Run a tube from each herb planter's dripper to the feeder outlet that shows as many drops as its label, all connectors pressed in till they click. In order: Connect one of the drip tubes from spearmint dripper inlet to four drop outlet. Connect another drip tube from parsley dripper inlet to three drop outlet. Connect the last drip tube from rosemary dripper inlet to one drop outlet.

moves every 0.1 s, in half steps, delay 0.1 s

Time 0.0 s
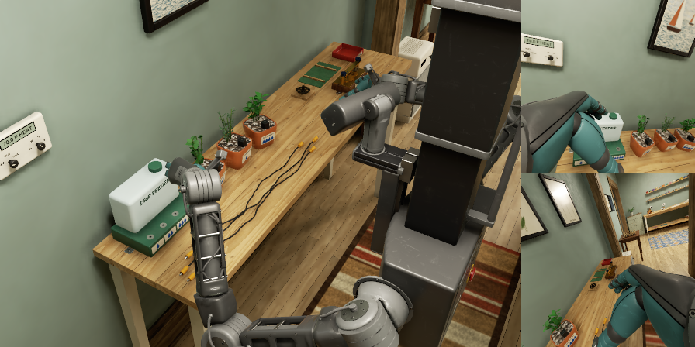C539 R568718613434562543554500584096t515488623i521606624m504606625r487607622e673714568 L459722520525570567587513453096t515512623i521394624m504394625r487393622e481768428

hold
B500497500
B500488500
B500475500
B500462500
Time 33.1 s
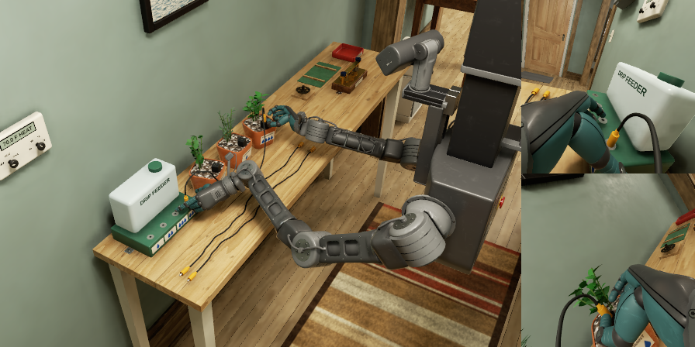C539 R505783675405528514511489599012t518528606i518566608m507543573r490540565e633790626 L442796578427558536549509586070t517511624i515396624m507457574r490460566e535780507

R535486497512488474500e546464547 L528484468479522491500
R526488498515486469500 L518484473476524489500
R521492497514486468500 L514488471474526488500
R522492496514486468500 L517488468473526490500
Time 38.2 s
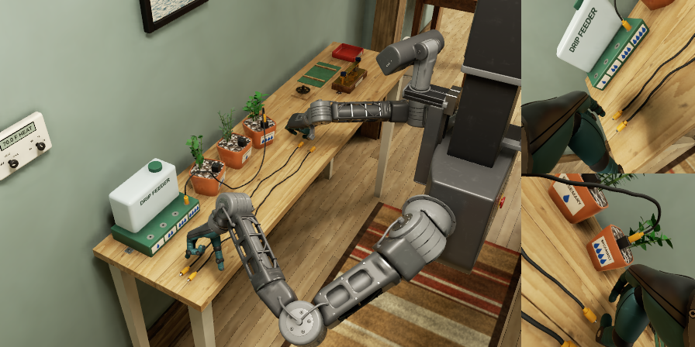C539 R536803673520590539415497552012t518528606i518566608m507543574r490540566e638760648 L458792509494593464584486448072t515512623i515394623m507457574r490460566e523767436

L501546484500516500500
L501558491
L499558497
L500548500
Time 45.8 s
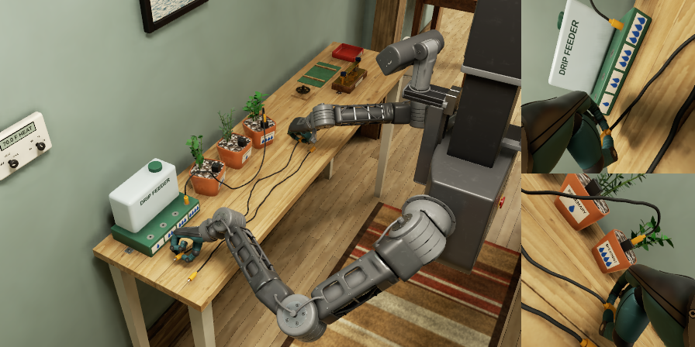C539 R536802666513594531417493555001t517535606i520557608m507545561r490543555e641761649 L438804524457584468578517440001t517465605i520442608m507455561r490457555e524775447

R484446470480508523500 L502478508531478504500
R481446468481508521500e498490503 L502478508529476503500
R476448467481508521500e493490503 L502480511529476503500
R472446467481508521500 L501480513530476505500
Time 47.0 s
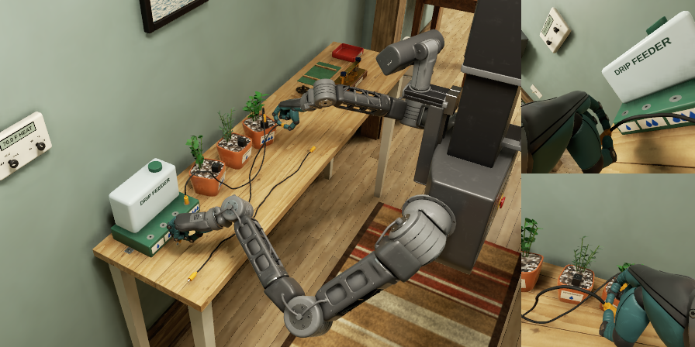C539 R516773645472596494432485572001t517535606i521557608m507545562r490543555e632761646 L438794533457590504590543502001t517465605i521442608m507455562r490457556e528784455

R443470467480508523500 L497492519530476505500
R441474466481508521500t503512495i500487492 L496494521530478505500
R438478466481508521500e458508477 L496494521531478504500
R436482467481508521500e459508475 L496494521531476504500
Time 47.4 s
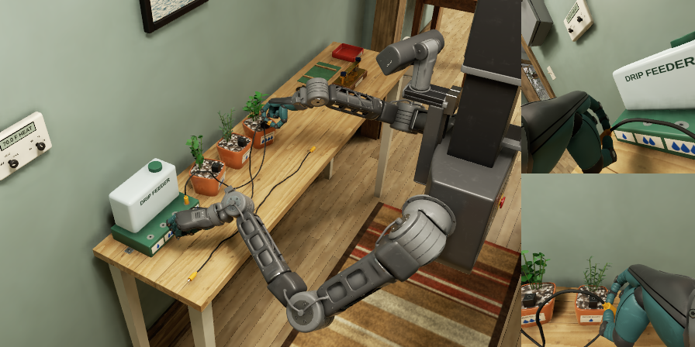C539 R504766637457589483439486578001t517535606i521557608m507545562r490543555e623763642 L438792537453587516587542526001t517465605i521442608m507455562r490457556e530788462

R436488470482508524500e460512473 L493496522531476504500
R436492470482508524500 L492496523530476505500t504489495i500513492
R437498472480508523500 L492498523530476505500
R436502474481508521500 L493498524531478504500
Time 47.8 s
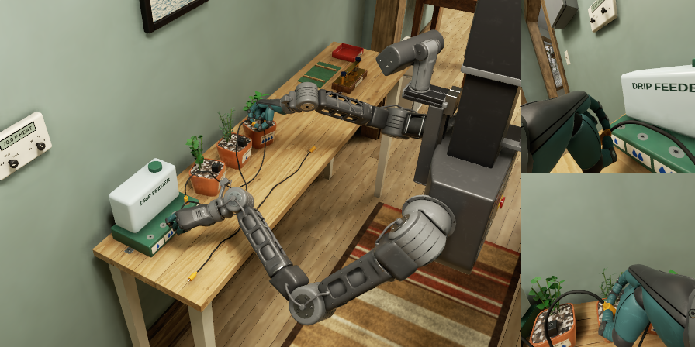C539 R490763631443578474445487583001t518535606i519557608m507545562r490543555e614765637 L436791542448581526580536548001t517465605i520442608m507455562r490457556e532790470

R435508479481510521500 L491500525531478504500e505498539
R437512480480510523500t503513493i502486491 L491500525531476504500
R439518484480508523500 L489500524529476503500
R442526486480508523500t503516491i503484489r500500501 L489502524529476503500
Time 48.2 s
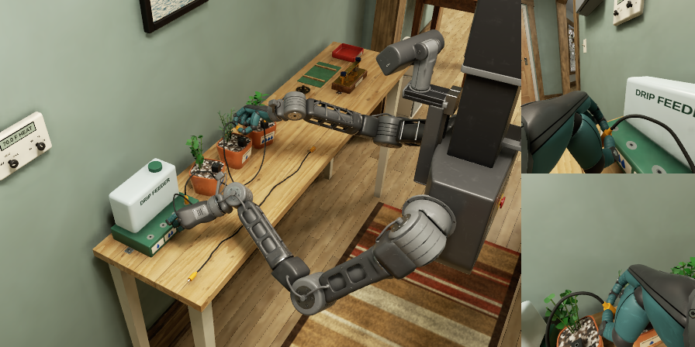C539 R477764625431565468452492587001t518535606i519557608m507545562r490543555e607768629 L434790547441573534570525567002t519465606i519442608m507455562r490457556e533790479

R446530491481508521500t503519489i504482487 L489502524531476504500e497488537
R451534491481508521500t503521487i505480485 L489502524530478505500e488482526
R459534497484508521500t502521488i505480486 L487502520527480503500e483478518
R467534500486508517500t501516491i504484489r500500499 L488502518522482503500e483478515
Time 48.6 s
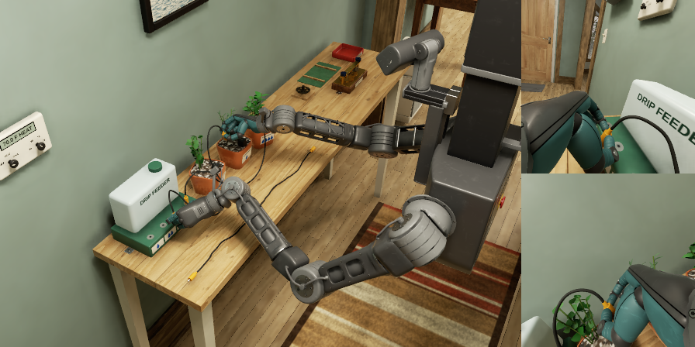C539 R465769623420549464457497590001t520535606i518557608m507545562r490543556e601773620 L431790553433564538557510582002t519466606i519443608m507455562r490457556e533788487

R476530501491504511500t501515492i504485490 L490502515516488501500
R483524501t501512494i503488492 L489502512511492502500
R492512502
R496504502500502500500t500512494 L498502503
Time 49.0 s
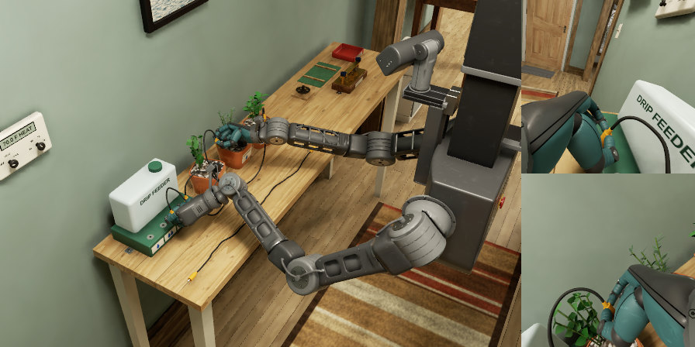C539 R459775623416539463460500592001t520535606i518557608m507545562r490543555e599775615 L429790556428558539549501587002t519466606i519443608m507455562r490457556e531785490

R500500500
hold
hold
hold
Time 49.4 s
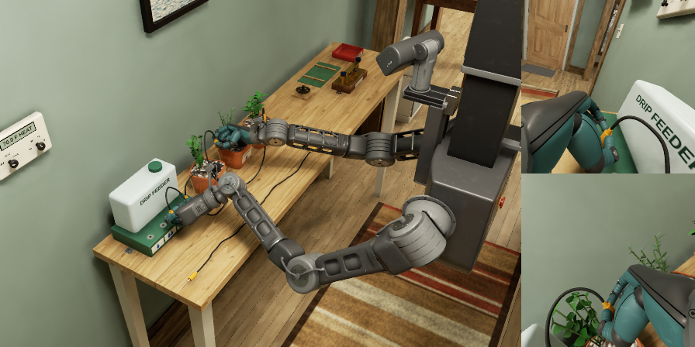C539 R459775623415539464461500592001t520535606i518557608m507545562r490543555e598775614 L429791556428557539548500588002t519466606i519443608m507455562r490457556e531785491

hold
hold
hold
hold
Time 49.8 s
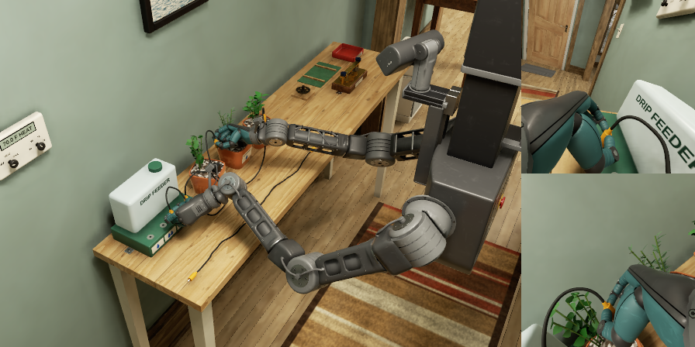C539 R459775623415539464461500592001t520535606i518557608m507545562r490543555e598775614 L429791556428557539548500588002t520466606i519443608m507455562r490457556e531785491

hold
Lt500488494
hold
hold
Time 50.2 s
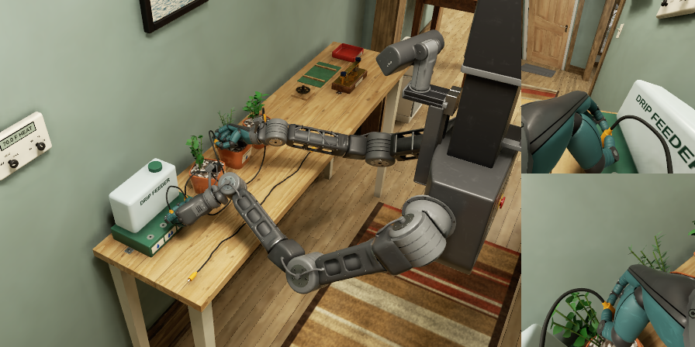C539 R459775623415539464461500592001t519535606i518557608m507545562r490543555e598775614 L429791556428557539548500588002t519466606i519443608m507455562r490457556e531785491

hold
hold
hold
R498500489501500503500 L500500514501502503500
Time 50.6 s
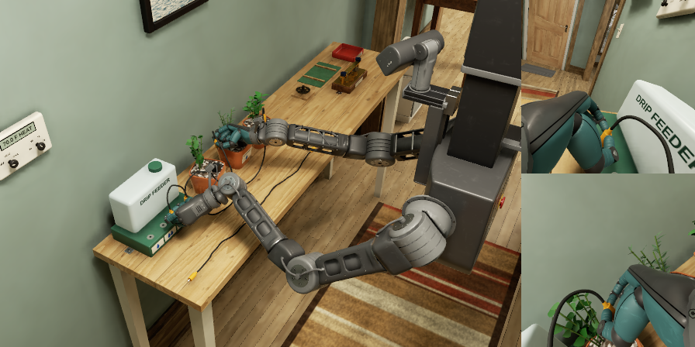C539 R459775623415539464461500592001t519535606i518557608m507545562r490543555e598775614 L429791556428557539548500588002t519466606i519443608m507455562r490457556e531785491

R498502474 L499502531498502506500
R495506463501498506500 L498504542498504511500
R497508462503498507500 L497506544497506515500
R497514462502498508500t499512494i503487492r500500501 L498508539498506518500
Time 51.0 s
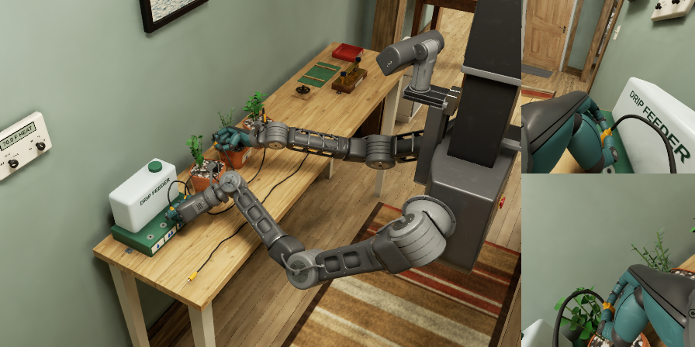C539 R459775619415538464460499592001t519535606i518557608m507545562r490543555e598777612 L428791561426555540549503587002t519466606i519443608m507455562r490457556e531783494

R497516462501498510500 L499510531496506517500
R498520474501498510500e506516484 L499508519498506513500
R499516483502498508500 L501508513498506511500
R501514496 L500510507
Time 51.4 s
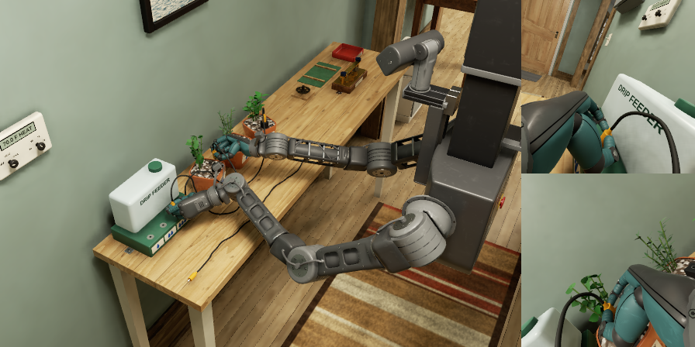C539 R458779611413532463459495591001t518535606i518557608m507545562r490543556e599781607 L428792568422546543553511584002t519466606i519443608m507455562r490457556e532783496

R499512497 L501512503
Lt500489495
L500502500
hold
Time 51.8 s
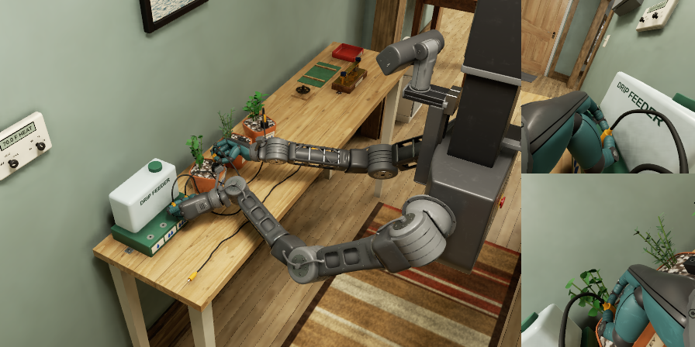C539 R458781610413531463459494591001t517535606i518557608m507545562r490543556e599782607 L428794569422546543553512584002t519466606i519443608m507455562r490457556e532783496

hold
hold
hold
hold
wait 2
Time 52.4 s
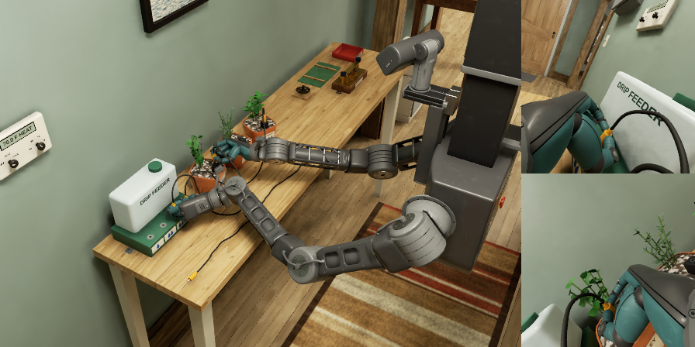C539 R458781610413531463459494591001t517535606i518557608m507545562r490543556e599782607 L428794569422546543553512584002t519466606i519443608m507455562r490457556e532783496

hold
R500502500494502501500 L502502501
R500506500492502502500 L502504501
R498510499493502500500 L503508499
R498512499 L503510499
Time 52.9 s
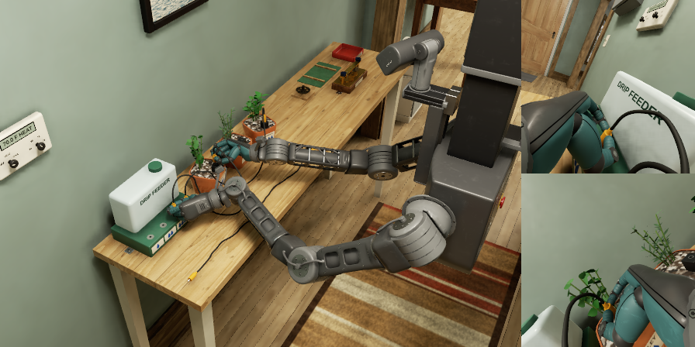C539 R458781611412529462460497591001t517535606i518557608m507545562r490543556e599782606 L428795569422546543553512584002t519466606i519443608m507455562r490457556e532783496

R498512499 L503512499
R500516500500500500500i503485490 L506512499
Rt502515492i504483488
Rt502518490i504481486 Lt500486493i503515490
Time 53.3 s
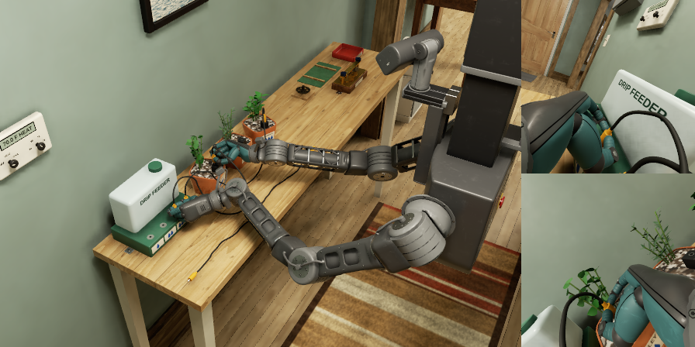C539 R457782610412529462460497592001t518535606i519557608m507545562r490543556e599783605 L429796569422545543553512584002t519466606i519443608m507455562r490457556e533784496

R503514499t501520488i504479484 Lt500483491i504517487
R503514499t502523486i505478482 Lt500481489i504519485
Rt502525484i506476480 L504508498t501478487i505521483
Lt502477486i506523482
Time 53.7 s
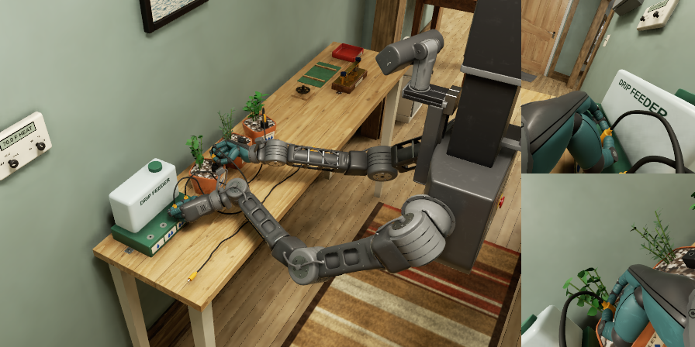C539 R457782611412529462460497592001t519535606i519557608m507545562r490543556e599783605 L429796569422545543553512584002t518465606i519443608m507455562r490457556e533784496

L504510498t502475484i506524480
R506524499508502503500 L506518494488500497500
R510536499517502507500 L510528492476500493500
R511544498520500506500 L513534492471498493500
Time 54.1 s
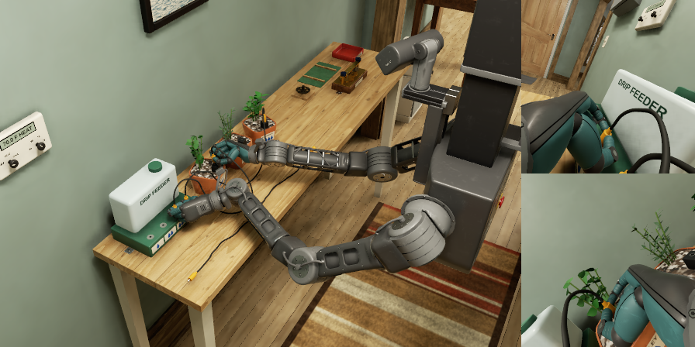C539 R457782611411528464460491591000t520536606i518557608m507545562r490543556e600784603 L428797569423549540554518582001t519465606i518442608m507455562r490457556e533784496

R516550498518500505500t501524483i506476482 L517538489473498494500
R516542498512502503500 L518536491481498497500
L516528491t500476483i506524482
hold
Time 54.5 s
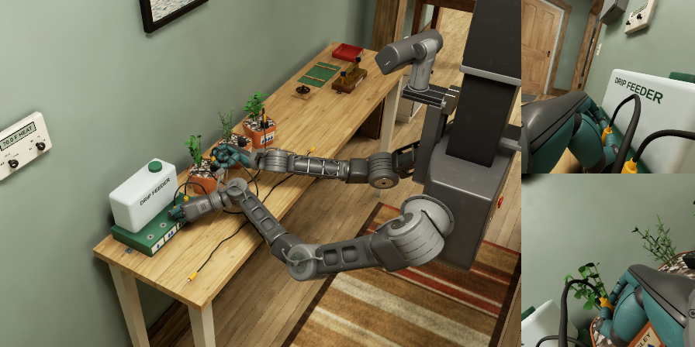C539 R457786610410528467461481590000t523536606i518557608m507545562r490543556e601787600 L429798568422554533553528580000t522464606i518442608m507455562r490457556e533783498

hold
hold
R507514500494500494500 L509516497503500492500
R504508501490500493500 L504506498507500490500
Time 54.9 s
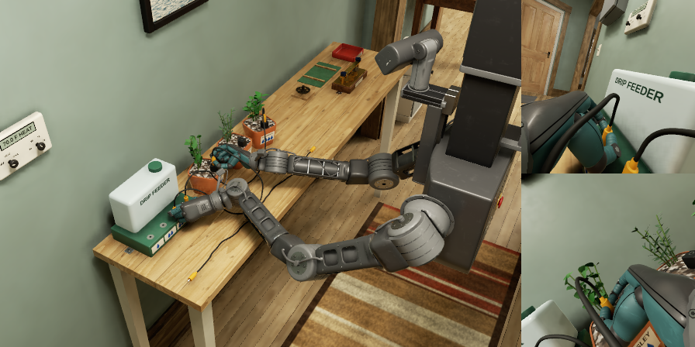C539 R457786610410527467461481590000t523536606i518557608m507545562r490543556e601787600 L429799568423554533553528580000t523464606i518442608m507455562r490457556e533783497

R501502498488500492500 L502500501508500491500
R498500499490500493500 L498496503509500494500
R498498499 L498494503
hold
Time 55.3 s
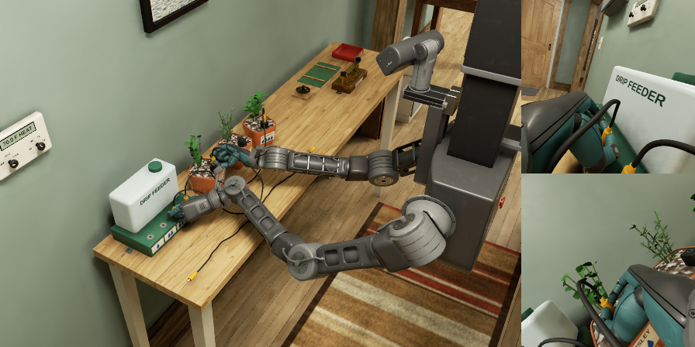C539 R457786610411529465460489591000t522536606i518557608m507545562r490543556e599785602 L429798568426556536555520581000t522464606i518442608m507455562r490457556e532782498

hold
hold
hold
R497500498
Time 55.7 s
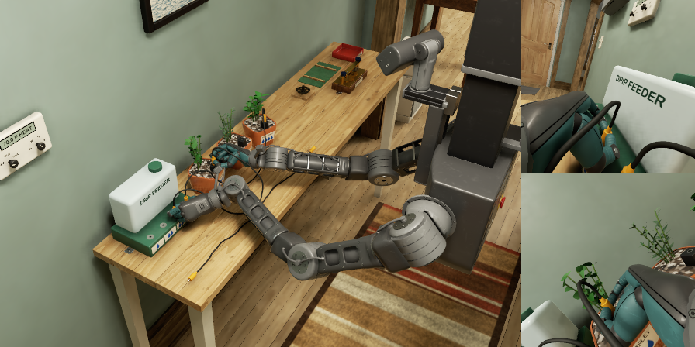C539 R457786610411529465460489591000t521536606i518557608m507545562r490543556e599784602 L429798568426556536555520581000t521464606i518442608m507455562r490457556e532782498

hold
hold
L498500499
hold
hold
hold
L498500499500500500500
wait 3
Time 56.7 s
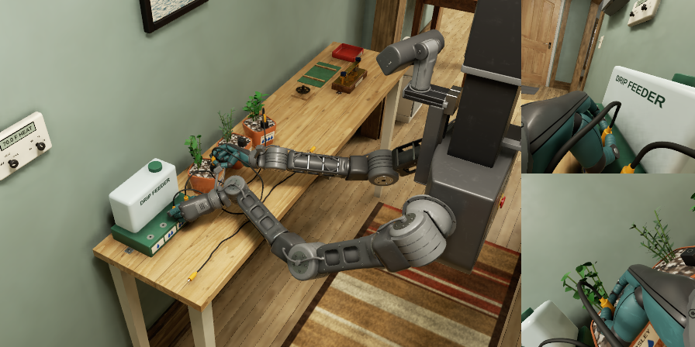C539 R457786610411529465460489591000t521536606i518557608m507545562r490543556e599784602 L429798568426556537555520581000t521464606i518442608m507455562r490457556e532782498

Rt500523485 Lt501477483i506523482
Rt500512493i503487492 Lt500488493i503513493
Rt500499500i500499500 L500498500t500501500i500501500
Rt500498500i500502500 L500498500498498499500t500502500i500498500
Rt500496501i499504500 Lt500504501i499496500
R497502498t499492500i499509499m500499503r500499503 Lt499507500i499492499m500501503r500501503
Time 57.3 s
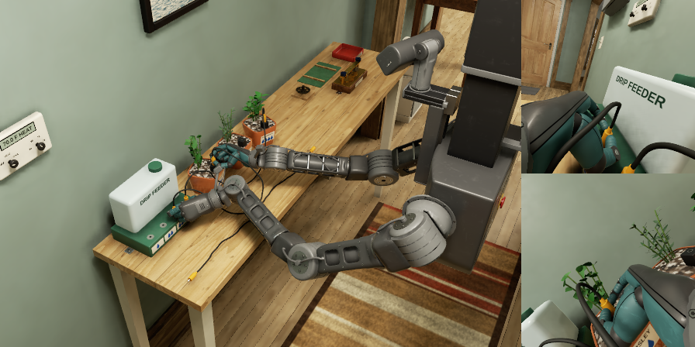C539 R457785610411529465460489591003t521534606i518559608m507545562r490543556e599784602 L429798568426556536554520581004t521466607i518440609m507455562r490457556e532782498

Rt497492500i499508499m500498507r500498506 Lt497507500i499493499m500502507r500502506
Rt497497500i500504500m500499509r500497507 Lt497503499i500497499m500502507r500503507
Rr500498506 Lm500500506r500502506
Rt499502500i500499500m499500503 Lm500499505r500501504
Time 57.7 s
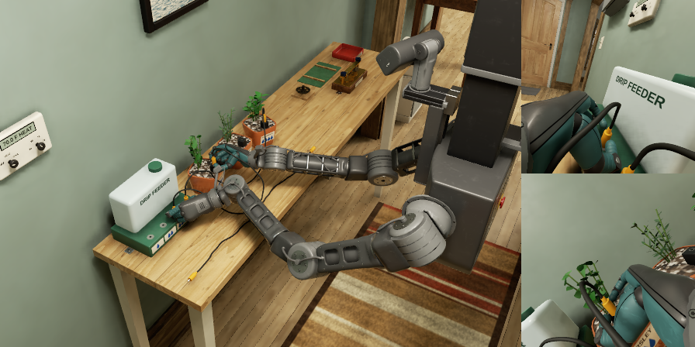C539 R456785610411529464460489591013t518526606i517567608m507543570r490541563e599784602 L429798568426557536554520581012t518473606i517433608m507457569r490459563e532782499

Rm499500503r500500502 Lt499500500
R512498503m499500504 L512496493
R531492511r500500501 L533492483m500500501
R549482516502500497500m500501503 L545488472494504498500
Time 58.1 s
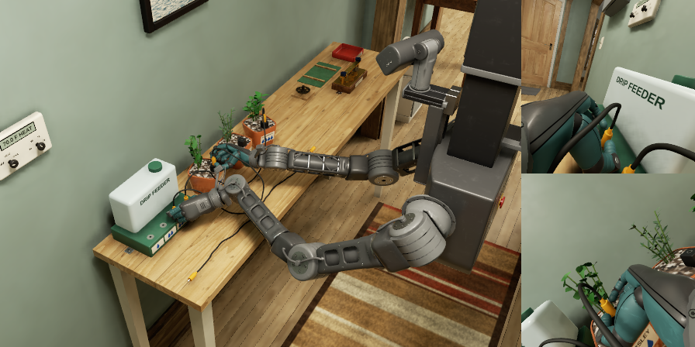C539 R458785611411530465460489591011t518528606i517567608m506543574r490540565e599785602 L430797567426556536554520582012t518472606i518434607m507456573r490460565e532782498

R558474517507498493500m500501501 L544486469486510496500
R552472513513496484500 L533484472478514493500
R538474508517494478500m500500499 L523486477472518491500
R533476505519494474500e515466560 L515488477468518491500
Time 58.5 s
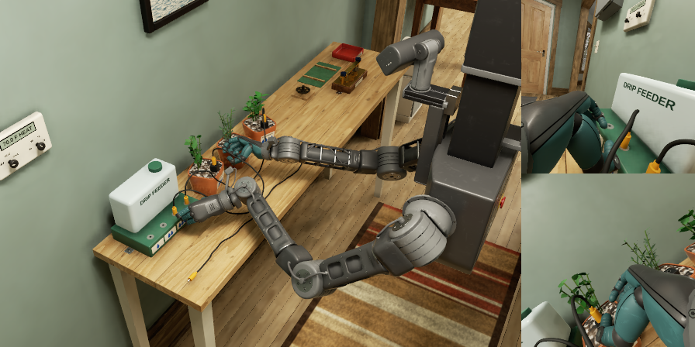C539 R469781614414538466458487590012t518528606i517567608m506544575r490540566e608787611 L438795562430563534561527575012t517472606i518434607m507456574r490460565e534789489

R534480506522492474500 L514492476468520491500
R541482508522492471500 L515492474468520491500
R544482510522492471500 L516494472468520491500
R547482509520494473500 L513492470468518491500e484492456
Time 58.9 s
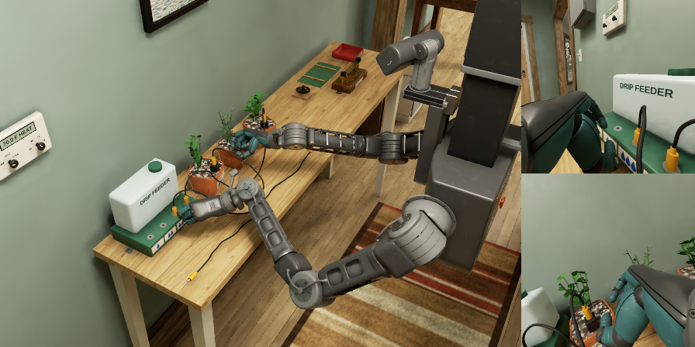C539 R477778615425559469451483585012t518528606i517567608m506543574r490540566e611781622 L442793556439574528572538558012t517472606i518434607m507456574r490460565e533789480

R549482513522494474500 L512494467468518491500
R555486515520494473500 L510492463469518489500
R559490520520492473500 L513496463469520489500
R564494523520492473500e528468540 L511496462469520492500
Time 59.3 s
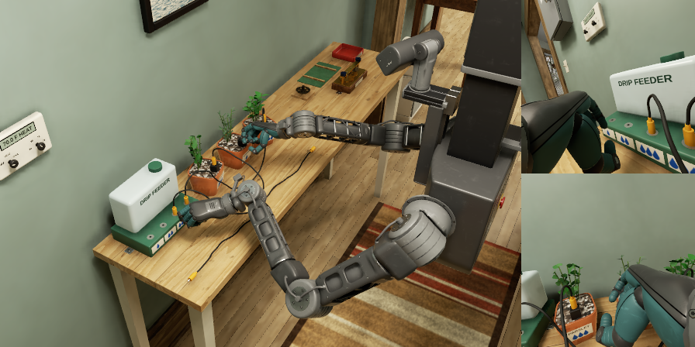C539 R489775619441577477443480580012t518528606i517567608m506543574r490540566e616774632 L445792548448584516582544536012t517472606i518434607m507456574r490460565e529787469

R566496527522494471500e531466540 L510498459469520492500
R571500530522494471500 L510498456468518491500
R572504533520494473500 L510500456469518489500
R576510538520494473500 L510502456469520489500
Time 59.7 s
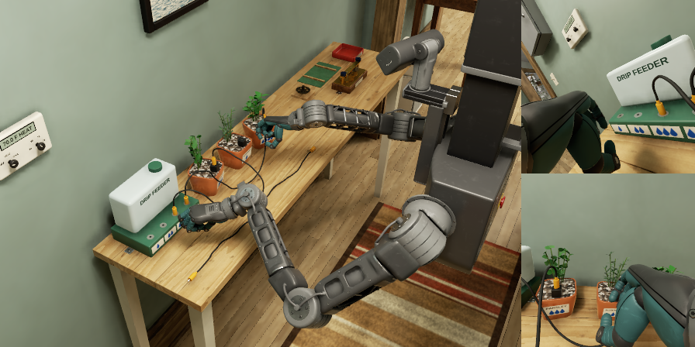C539 R504776625457590488436480574012t518528606i517567608m506543574r490540566e623768640 L447792539455589503588544515012t517472606i518434607m507456574r490460565e528785460

R578512542520494473500 L509502453468520491500
R578516545520494473500 L508502452468518491500
R577522546520494473500e555476529 L507504454468518491500
R575528550520494473500e554474526 L505506456469518489500
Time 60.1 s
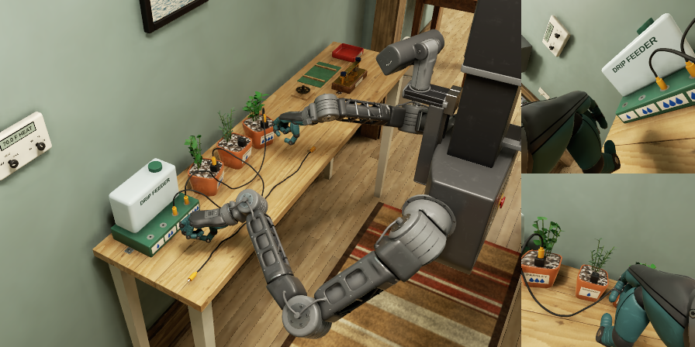C539 R519778634473596498430481569012t518528606i517567608m506543574r490540566e631765644 L449793530460591490592540495012t517472606i518434607m507456574r490460565e527782452

R574530551520494473500 L505508456469520489500
R570534554520494473500 L504508457468520491500
R567540554520494473500 L502510461468520491500
R562542555520494473500 L500512464469518492500
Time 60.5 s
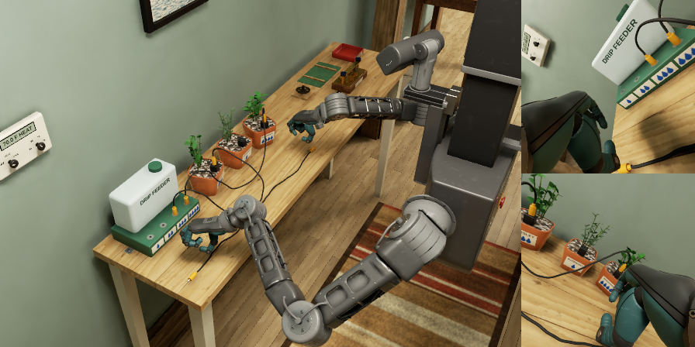C539 R534785645491599512424485563012t518528606i517567608m506543574r490540566e642761649 L450795521463590475592530474012t517472606i518434607m507456574r490460565e526777444

R556544556522494474500 L498512467471518490500
R545546556522494474500 L497514472468518491500
R534546554520494473500 L497516476468518491500
R520544547519494474500 L497518483471518490500
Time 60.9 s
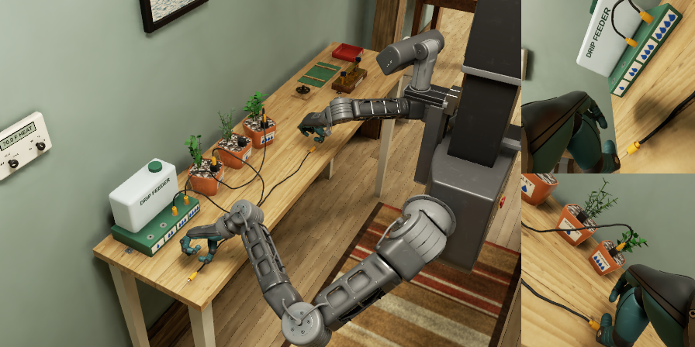C539 R546794657508596527419491558012t518528606i517567608m506543574r490540566e650759651 L450797514465585460589517457012t517472606i518434607m507456574r490460565e525773439

R507538536517494478500 L495516489475516491500e491484496
R495530526513496484500 L493514496482512495500
R488524521 L491514499488506497500
R490514515502500497500 L494512501494504498500
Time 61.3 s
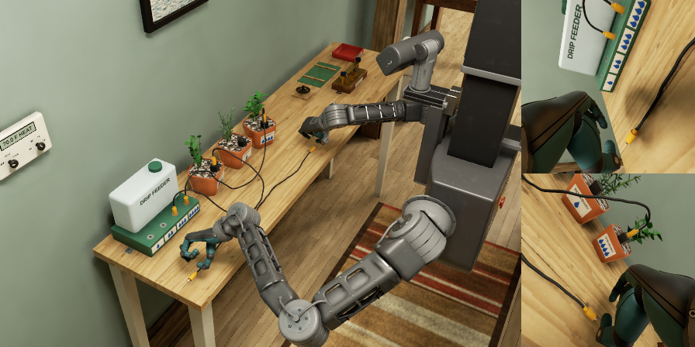C539 R547802665520591537416496554012t518528606i517567608m506543574r490540566e648760650 L449800511464579450584504446012t517472606i518434607m507456574r490460565e523771439

R496508507
hold
hold
hold
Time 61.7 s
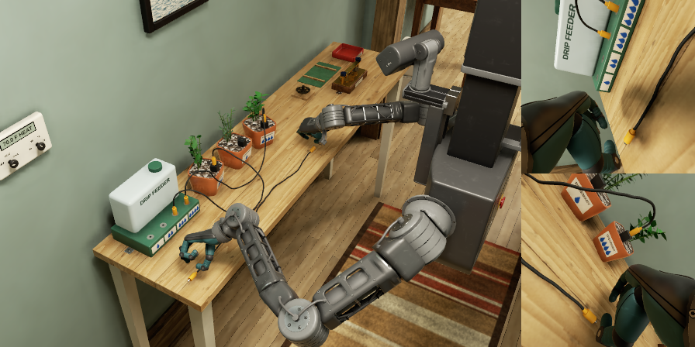C539 R546803665521590537416497554012t518528606i517567608m506543574r490540566e647760650 L448801511464579450584504446012t517472606i518434607m507456574r490460565e523771439

hold
hold
R502500501
Re503494502
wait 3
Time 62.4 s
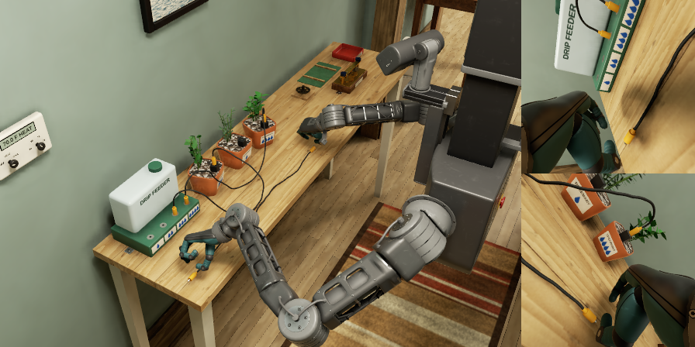C539 R547803666521590537416497554012t518528606i517567608m506543574r490540566e647759650 L448801511464579450584504446012t517472606i518434607m507456574r490460565e523770439

R502514501500498500500 L501514498
R503528502500494500500 L501530498
R504542501500494500500 L501542498
R503542499 L500542500
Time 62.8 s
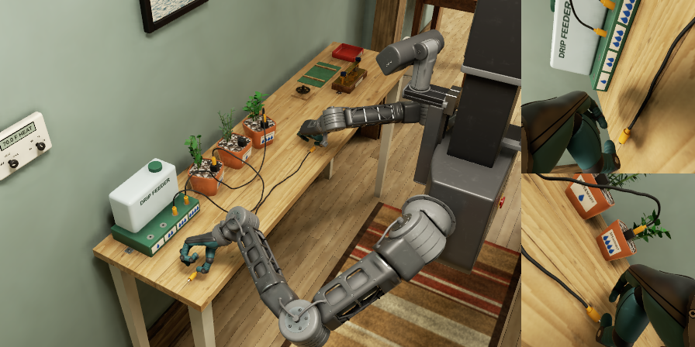C539 R547806666520590538415497552012t518528606i517567608m506543574r490540566e648760650 L449805511464579450584504446012t517472606i518434607m507456574r490460565e524771439

R500538500502498501500 L500538500
R499532502 L500532500
R500522500 L501522498
R500514500 L500514500
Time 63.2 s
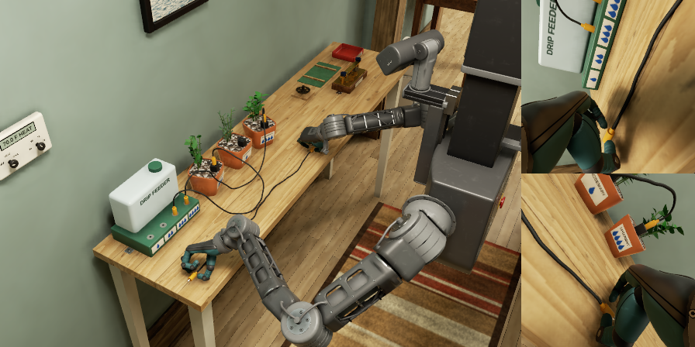C539 R547814666519590539414496551012t518528606i517567608m506543574r490540566e649763649 L449812511464579450584504446012t517472606i518434607m507456574r490460565e525774439

R500506500
hold
R500502500 L500502500
hold
Rt500505500i501495500 Lt501495500i500505500
R501502498
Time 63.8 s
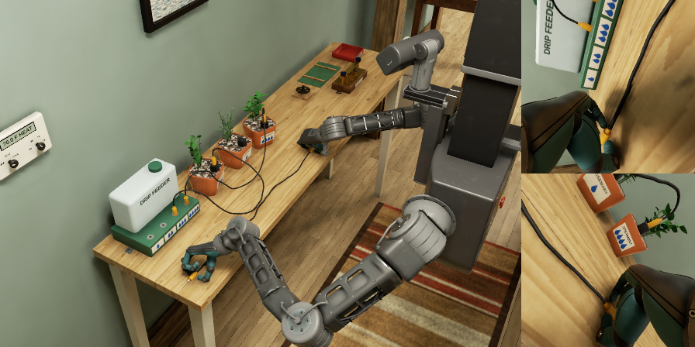C539 R547815666519590539414496551012t517528606i517566608m506543574r490540566e649763649 L449813511464579450584504446012t517472606i518434607m507456574r490460565e526774440

Ri500495500 L500504500i501505500
R501504498i500495500 Li501505500
R501504498i500495500
Rt500502500i500495500 Lt500498500i500505500
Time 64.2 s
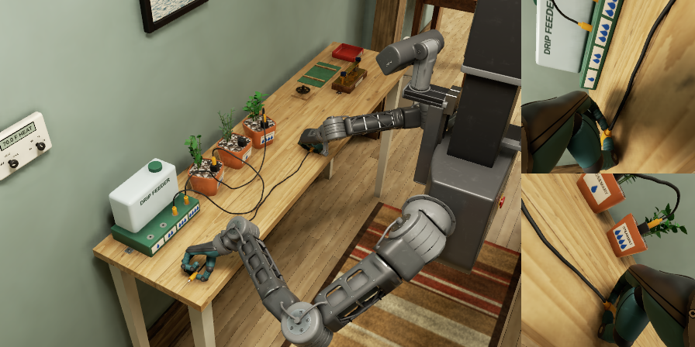C539 R547815666519590539414496551004t517533606i518560608m506543574r490540566e649763649 L448813511464579450584504446004t517468606i518440608m507456574r490460565e526774440

Rt500499500i500499500 Lt500500499i500502499
Rt501503498i501496498m500500499r500500499 L504506498t501495498i501505497m500500498r500500498
R504506498498500499500t502508496i502492495m500500497r500500497 Lt502491495i502509494m500500497r500500497
Rt502511495i502489494 Lt502489495i502510494m500500497r500500497
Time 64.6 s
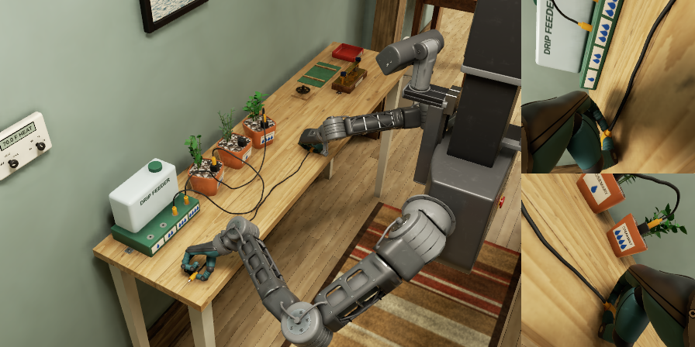C539 R547815666519590539414496551002t517533605i519558607m506543573r490540565e649763649 L448813511464579450584504446003t517467605i518442607m507456573r490460564e526774440

Rm500500497r500500497 Lt501489495i502512494m500500497r500500497
Rt501511495i502489495m500500497r500500497 L501506498m500500497r500500497
Rm500500497 Lt502489495m500500497r500500497
Rm500500497r500500497 Lm500500497r500499497
